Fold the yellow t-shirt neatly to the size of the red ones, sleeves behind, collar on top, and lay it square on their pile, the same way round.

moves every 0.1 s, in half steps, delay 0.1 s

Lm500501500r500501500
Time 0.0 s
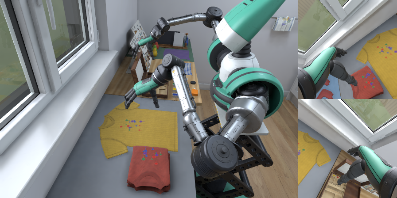C534 R497615538499600500401499511096t515488623i521606624m504606625r487607622l472604602e599561571 L498617417500600500599501490096t515512623i521394624m504394625r487393622l472396602e547603340

R503502493500498500500t500506501i500494501m500494500r500494500l500496502 L497506502500504500500t500494501i500506501m500506500r500506500l500504502
R505506487500494500500t500511501i500489501m500488500r500488500l500491504 L490514510499512503500t500489501i500511501m500512500r500512500l500509504
R508510477500488500500t500511501i500488501m500488500r500488500 L483524514498520504500t500488501i500512501m500512500r500512500l500508504
R511512473500486500500t500512500i500488500m500488500r500488500 L478528518498524504500t500487500i500512500m500512500r500512500
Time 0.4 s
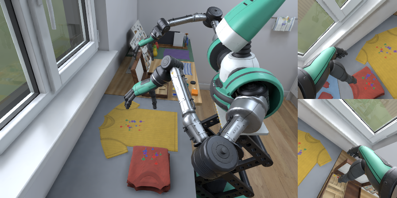C534 R498617535499600500400499506080t515499624i521594626m504595625r488595622l472596606e599562571 L496621419498600499598502480079t515500624i521406626m504406625r488406622l472404606e547604339

R512514468500484500500t500512500i500489500m500488500r500488500l501495503 L476532519498526504500t500488500i500511500m500512500r500512500l501505503
R513514466500482500500t500512500i500489500m500488500r500488500l501491503 L473534521499528506500t500488500i500511500m500512500r500512500l501510503
R515516463500482500500t500512500i500490500m500488500r500489500l501487503 L473538524499532506500t500494500i500506500r500507500l500508502
R514518461500480500500t500510500i500496500m500498500r500495500 L470542523499534506500t500490500i500504500m500501500r500505500l500509501
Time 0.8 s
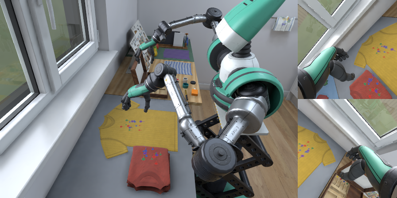C534 R501620528500600500400500493051t515514624i521580626m504580625r488580622l473585609e599563572 L490628424495600499591504460055t515488624i521418626m504419625r488418622l473415610e548607340

R515520458500480500500t500500499m500499500l500498500 L468542524499534506500t500499500m500502500r500502500l499497499
R515520458500478500500t500498500i500499500m500499500r500498500l500497500 L467544526499536506500t500497500i500504500m500504500r500504500l500502499
R516520457499478498500t501510499i500492499m500494499 L468544527497536507500t500493499i500505499m500504499l500503499
R518520459499478498500t500502501i500497500m500497500l500498500 L468544527497536507500t501479497i500511499m500506499l500506499
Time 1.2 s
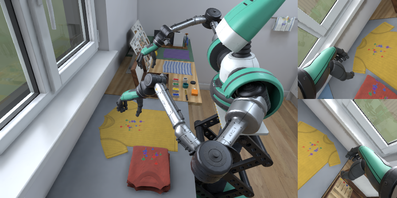C534 R503624520500600500402500480048t515516624i521578625m504579625r488578622l473581609e597563572 L484636429491600499580506440047t515484624i521422625m504422625r488422622l473417610e547611342

R518518459498480501500t500508500i500496500m500498500l500499500 L468544524499536506500t500498500i500502500m500501500l500501500
R516518460498480501500t499496500i500503500m500501500 L468542524499536506500t500506501i500498501l500501500
R516518460500480500500i500502500 L470540523497534507500
R514518461500482500500 L471540525499532506500i500498500l500501500
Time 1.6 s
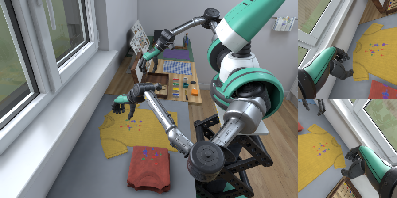C534 R506628512500600500406500466044t515518624i521577625m504577625r488578622l473580609e595563572 L477645434487599499562507422044t515482624i521423626m504423625r488422622l473420609e544615346

R514516464500482500500 L473536521499530506500
R512514468500484500500 L475534520499528506500
R511512473500486500500 L478530518499524506500
R510510476499488498500 L481526515501520504500
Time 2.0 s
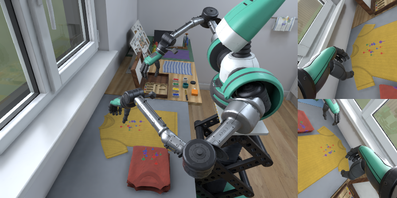C534 R509631505500600501410500455046t515516624i521577625m504578625r488578622l473580609e592562570 L472652438484599501545508411045t515483625i521423625m504423625r488422622l473420609e541618351

R507508483499492498500 L487516509499514503500
R504504492500496500500
hold
hold
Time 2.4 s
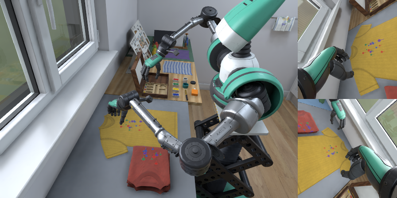C534 R510632503500600501412500452046t515516624i521577625m504578625r488578622l473580609e591561570 L470655439483599502540509409045t515483625i521423625m504423625r488422622l473420609e540619353

hold
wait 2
R499500506498502501500
R499502516498504501500
R499504527498506501500
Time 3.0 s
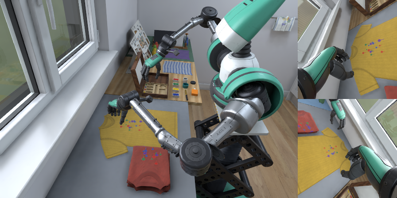C534 R510632504500600500412500453046t515516624i521577625m504578625r488578622l473580609e592563571 L470655439483599502540509409045t515483625i521423625m504423625r488422622l473420609e540619353

R499506537498508501500e526518513
R500510546498510501500e531522513 Le499492498
R501514548496510501500e533532516
R504518548494512502500e537542518
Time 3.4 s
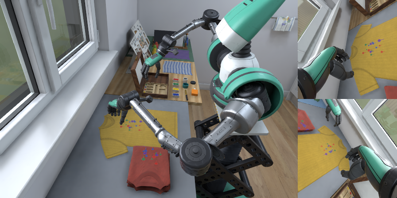C534 R509634513499600497409498459046t515516624i521577625m504578625r488578622l473580609e598568574 L470654439483598502540509409045t515483625i521423625m504423625r488422622l473420609e540618352

R507526546493510500500e536548517
R509532538492508498500e533558516
R510542525489506498500e527572515
R510546508487504499500e522578511
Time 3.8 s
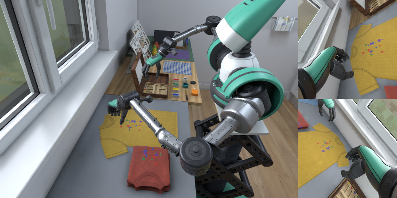C534 R511640520499600492407496465046t515516624i521577625m504578625r488578622l473580609e605580577 L470655439483599502540509409045t515483625i521423625m504423625r488422622l473420609e540618352

R511550488486498497500e511582509
R509554464484492499500e502590503
R508556441484486499500e486592497
R507552419484480499500e472592491
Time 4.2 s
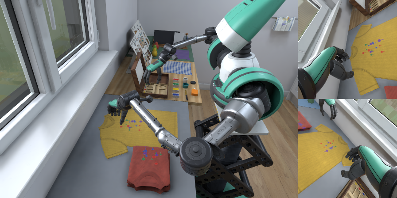C534 R513652514500598480408493462046t515516624i521577625m504578625r488578622l473580609e606598578 L470655439483599502540509409045t515483625i521423625m504423625r488422622l473420609e540618352

R507546398487474499500e455588485
R514542383490468500500e446580479
R518534371492464503500e435570472
R524528366495460503500e427558468
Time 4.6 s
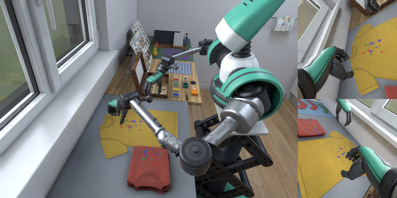C534 R515660495505596474416490446046t515516624i521577625m504578625r488578622l473580609e595615574 L470654439483599502540509409045t515483625i521423625m504423625r488422622l473420609e540618352

R532524366499456506500e419546464
R539518371503454508500e417532460
R546518380504454509500e417520458
R551518394507454510500e422508457
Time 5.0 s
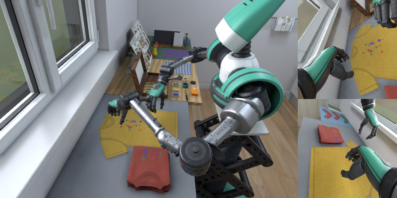C534 R521665468509597476437487423046t515516624i521577625m504578625r488578622l473580609e578622566 L470655439483599502540509409045t515483625i521423625m504423625r488422622l473420609e540618352

R552520410511456512500e424500457
R551520426514458513500e430492459
R548522443515462511500e438488460
R543520456514466510500e448484463
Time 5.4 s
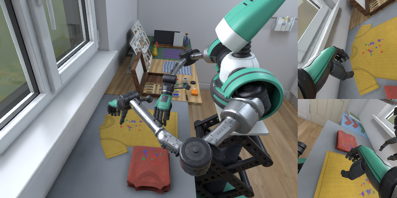C534 R531669451507599487465491407046t515516624i521577625m504578625r488578622l473580609e563621557 L470655439483599502540509409045t515483625i521423625m504423625r488422622l473420609e540618352

R537520469512470511500e457484469
R531518478511476509500e464484476
R523516487509482506500e472486481
R516510491506486505500e481490486
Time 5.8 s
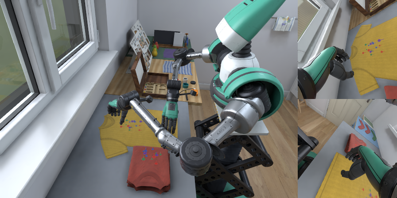C534 R538673445502600498484498401046t515516624i521577625m504578625r488578622l473580609e555618551 L470655439483599502540509409045t515483625i521423625m504423625r488422622l473420609e540618352

R509506496e490494492
Re498498497
R500500500500500500500
hold
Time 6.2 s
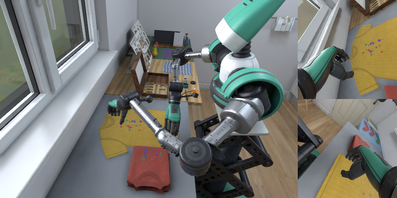C534 R540675444500600500489500401046t515516624i521577625m504578625r488578622l473580609e554617551 L470654439483599502540509409045t515483625i521423625m504423625r488422622l473420609e540618352

hold
R502502499 L488514508498506501500
R502506499 L477530516498514504500
R502510499 L469542522496518505500
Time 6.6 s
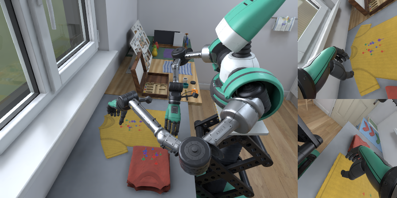C534 R540676444500600500489500401046t515516624i521577625m504578625r488578622l473580609e554618550 L467658441482598502534508406045t515483625i521423625m504423625r488422622l473420609e539619355

R500512500 L466546521496520505500
R502512499 L463550523496522505500
R502512499 L463550523496524505500
R503514498 L463550523495526506500
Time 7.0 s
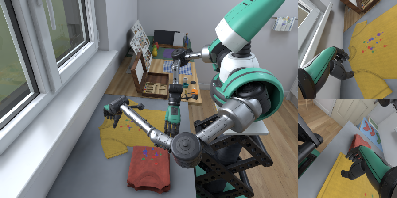C534 R540678444500600500489500401046t515516624i521577625m504578625r488578622l473580609e555619550 L459669446479598502518506402045t515483625i521423625m504423625r488422622l473420609e535623364

R502516499 L463548523496526508500
R503516498 L463546521497522507500
R502516499 L466540518496520505500
R502516499 L470536516498518504500
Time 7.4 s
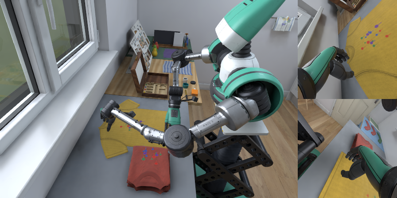C534 R540681443500600500489500401046t515516624i521577625m504578625r488578622l473580609e555621549 L453677450476597503504504400045t515483625i521423625m504423625r488422622l473420609e531625377

R502516499 L471534515499516503500
R503514498499500498500 L475532513499512503500
R503514498 L478526510499510503500
R503514501 L481522508501508502500
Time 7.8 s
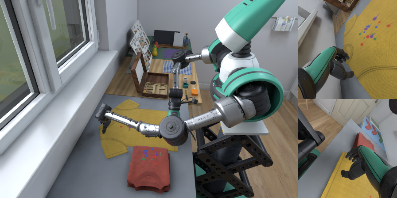C534 R541685443501600499489499401046t515516624i521577625m504578625r488578622l473580609e555622549 L448684452475597505494503400045t515483625i521423625m504423625r488422622l473420609e528624389

R503512501 L486518507501508502500
R500510500 L487514506499508503500
R502508499 L491510504499506503500
hold
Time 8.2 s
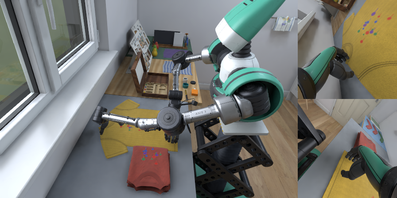C534 R541687443501600499489499401046t515516624i521577625m504578625r488578622l473580609e556623549 L445687454475596507489504401045t515483625i521423625m504423625r488422622l473420609e527621399

hold
L500498500500500500500
hold
hold
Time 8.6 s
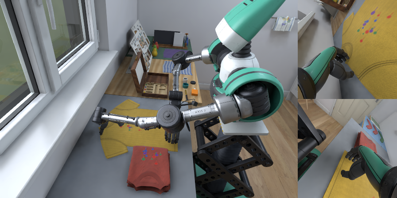C534 R541687443501600499489499401046t515516624i521577625m504578625r488578622l473580609e556624549 L445687454475597507489504401045t515483625i521423625m504423625r488422622l473420609e526621399

R500500500 L500500500
R500506500498500501500 L500504500
R500510500 L502508499
R499514503 L503510501
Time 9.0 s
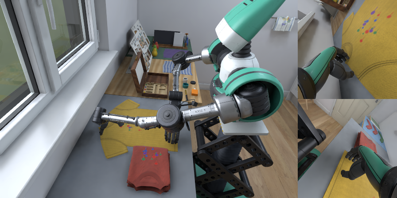C534 R541688443500600499489499401046t515516624i521577625m504578625r488578622l473580609e556624549 L445688454475597507489504401045t515483625i521423625m504423625r488422622l473420609e527621400

R498512501 L503512501
R498514501 L503512501
R500512500 L503512498
R501510502 L502510499
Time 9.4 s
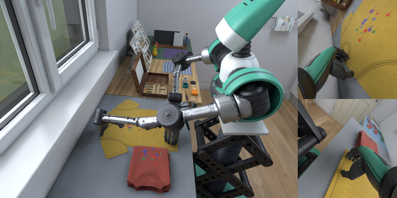C534 R541691443500600498489499401046t515516624i521577625m504578625r488578622l473580609e557625548 L445691454475597507489504401045t515483625i521423625m504423625r488422622l473420609e527622401

R501508502 L500508500
hold
R500506500500500500500t501500501
hold
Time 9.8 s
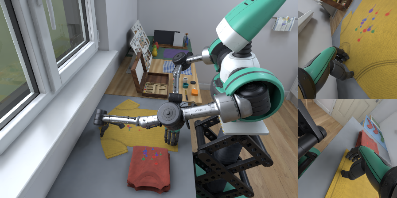C534 R541691443500600499489499401046t514516624i521577625m504578625r488578622l473580609e557625548 L445691454474596506489504401046t515484625i521423625m504423625r488422622l473420609e527621403

Rm500500501 Li500499500
Lt499500500
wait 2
R501506502
R501504502t502501500
hold
Rm500500499 Lt500500499
R500506500
Lt501499500
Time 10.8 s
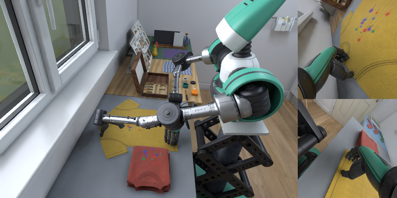C534 R541691443499600499489499401046t515516625i521577625m504577625r488578622l473580609e557625548 L445691454474596506489504401046t514484624i521423625m504423625r488422622l473420609e527621403

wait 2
Rt500505500i500495500m500496501r500495500l500496500 Lt501495500i500504500m500505500r500505500l500504500
L499506498
Ri500495500m500496500r500495500l500496500 Li500505500m500505500r500505500l500504500
Rt500505500i500495500m500495500r500495500l500496500 Lt500496500i500505500m500505500r500505500l500504500
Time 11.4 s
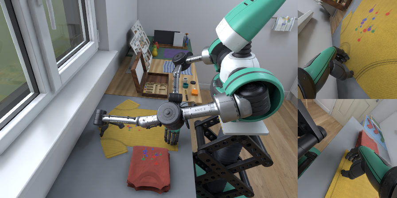C534 R541691443499600499489499401040t514518625i521573625m504574625r488573622l473576609e557625548 L445691454474596506489504401040t515482624i521426625m504427625r488427622l473424609e527621403

Rt501505500i500495500m500495500r500495500l500496500 Lt500496500m500505500r500505500l500504500
Ri500495500m500495500r500495500l500496500 Li500505500m500505500r500505500l500504500
Rt501506500i500495500m500495500r500495500l500496500 Lt501496500i500505500m500505500r500505500l500504500
R501504502t500506500i500495500m500495500r500495500l500496500 Lt501496500i500505500m500505500r500505500l500505500
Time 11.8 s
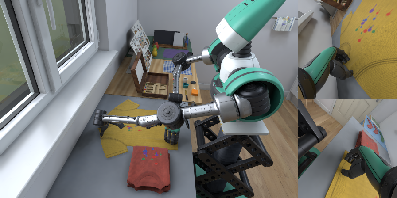C534 R541691443499600499489499401032t515521625i521567625m504568625r488567622l473572609e557625548 L445691454474596507489504401032t514479624i521430625m504434625r488433622l473429609e527621403

Rt500506500i500495500m500495500r500495500l500495500 Lt501495500i500505500m500505500r500505500l500505500
R500506500t501507500i500495500m500495500r500494500l500495500 Li501505500m500505500r500505500l500505500
Rt501507500i500495500m500495500r500494500l500495500 Lt500495500i501505500m500505500r500505500l500505500
Rt501507500i500494500m500495500r500494500l500494500 Lt500495500i500506500m500505500r500505500l500506500
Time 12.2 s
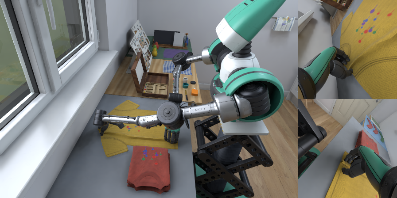C534 R541691443499600499489499401019t514527625i521561626m504562625r488560622l472566609e557625548 L445691454474596507489504401022t515475624i521435626m504440625r488439622l472435609e527621404

Rt501507500i500494500m500495500r500494500l500494500 L501508497t500495500i500506500m500505500r500505500l500506500
Rt500508500i500494500m500495500r500494500l500494500 Lt500495500i500506500m500505500r500505500l500506500
R500504500t500508499i500494500m500495500r500494500l500494500 Lt500495500i500506500m500505500r500505500l500506500
Rt501508499i500494499m500494499r500494500l500494500 Lt500495500i500507500m500505500r500505500l500506500
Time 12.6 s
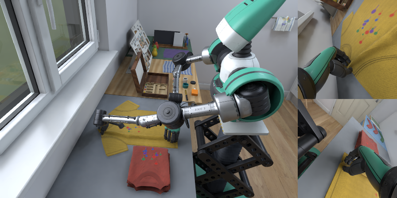C534 R541691443499600499489499401004t514535625i521553626m504555626r488552622l472557610e557625548 L445691454474596507489504401009t515468624i521441626m504447625r488446622l472444610e527621404

R500506500t501508500i500493499m500494500r500494499l500494500 Lt500495500i500507499m500505500r500506500l500506500
Rt501507500m500495500l500494500 L502508496t500494500i500508499m500505500r500506500l500506500
Rt501502499m500495500l501495500 Lt500494500i500502499m500505500
Rt501512496i499494498m500497498 Lt500494500
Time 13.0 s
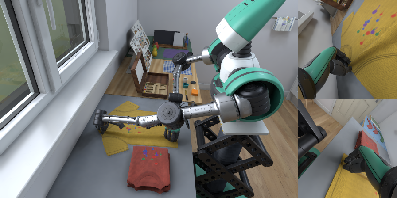C534 R541691443499600498489498401000t514536626i521552626m504551626r487547621l472551610e557625548 L445691454474596507489504401002t515465625i521446626m504451626r488452622l472450610e527621403

Rt503526490i498487495m501494496 L499508496t500492499
Rt505538482i498481491m501491494 Lt500490497i500505499m500504498
Rt506540480i498479490 Lt502478491i500513496m501508496
Lt504466484i499520492m501511494
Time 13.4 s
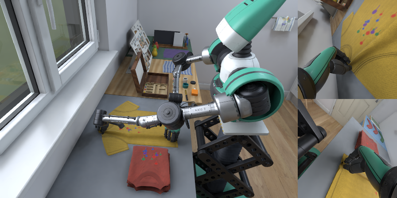C534 R541691443499600498489498401000t514538625i521551626m504551625r487547621l473549610e557625548 L445691454474596507489504401000t516461625i521446626m504452626r488453622l472451610e527621403

Lt504465481i498521490m501511493
L502506496m501506496
hold
L501508497t504469483
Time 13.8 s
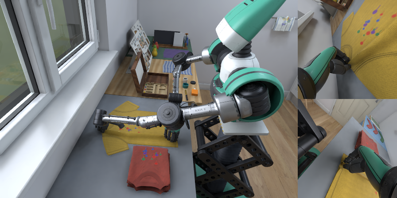C534 R541691443499600498489498401000t515539625i522551626m504550625r487547621l473549610e557625548 L445691454474596507489504401000t515456623i523444626m504459623r488453622l472451610e527621402

hold
R501506502
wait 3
L503508498
hold
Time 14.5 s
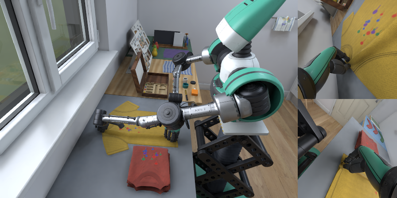C534 R541691443499600498489498401000t515539625i522551626m504550625r487547621l473549610e557625548 L445691454474596507489504401000t515455622i523444627m504459623r488453622l472451610e527621402

hold
Rm501490495
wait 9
R501500502 L502502499
R502494503 L502494499
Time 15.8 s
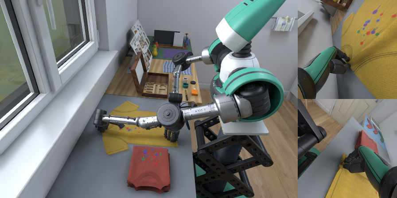C534 R541691443500600499489499401000t515539625i522551626m504550626r487547621l473549610e557625549 L445690454474596507489504401000t515454622i523444627m504459623r488453622l472451610e527622402

R502486506500498500500 L502486499499498498500
R502478506 L503478501
R502472506 L501472502
R505470507502498499500 L501472502500498500500
